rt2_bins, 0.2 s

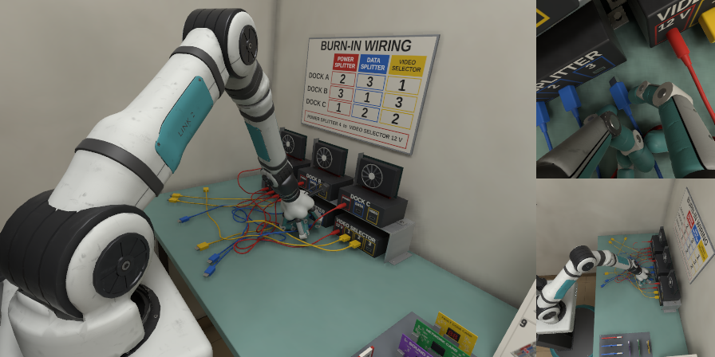R 681 266 815, 56 -3 -82, -82 -15 -56, 39, tips 0 28 100, 18 -6 146, 16 22 108, -16 22 108, -18 -5 147. Base. Camera 51 -343 1305, 56 75 -36, 81 -58 6

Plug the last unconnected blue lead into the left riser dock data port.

0 128 128 127 128 128 128 193 128 128 128 128 128 128 128 128 128 128 128 128 128 128 128 128 128 128
